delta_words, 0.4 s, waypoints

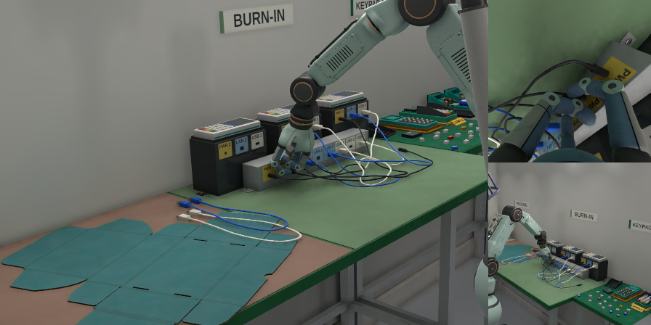R 91 512 1650, -20 96 21, -67 -29 69, 14, tips 0 28 101, 8 -1 127, -9 0 127. Base. Camera 1338, -2 27 96, 100 6 0

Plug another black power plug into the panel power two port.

R left 9 down 1 away 9 tipaway 0 close 13t500500500i492503496m508503497 B500500500
